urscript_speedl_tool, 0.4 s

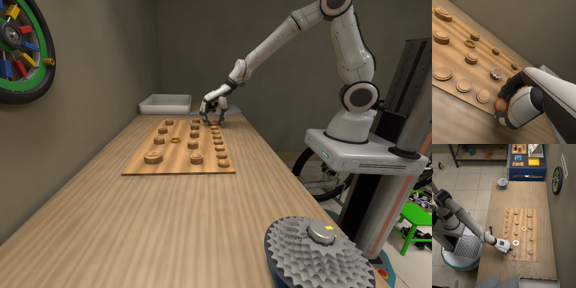R -3 288 973, 0 100 0, -100 0 -3, 36, tips 22 36 177, 34 93 178, 9 94 178, -14 57 94, -30 55 84. Base. Camera 319, 1 39 92, 100 -3 0

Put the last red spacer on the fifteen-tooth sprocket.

speedl(in_tool([0.001, -0.001, -0.008, 0.00, 0.00, 0.00]), a=5)
rq_move(217)
set_thumb([0.002, 0.025, -0.005])
set_index([-0.002, 0.003, -0.002])
set_middle([0.000, -0.008, -0.003])
set_ring([0.000, -0.001, -0.010])
set_little([0.001, 0.003, -0.012])
set_base([0.000, 0.000, 0.000])
